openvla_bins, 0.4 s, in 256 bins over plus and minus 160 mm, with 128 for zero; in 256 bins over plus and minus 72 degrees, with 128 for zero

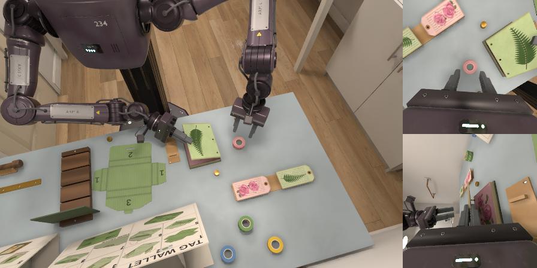R -44 27 873, 86 50 2, -33 53 78, 3. L 145 -10 854, -9 63 77, -92 -36 19, 46. Base. Camera 849, -4 -47 -88

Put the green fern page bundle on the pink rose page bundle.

128 130 131 128 128 128 100 128 128 128 128 128 128 107 128 128 128
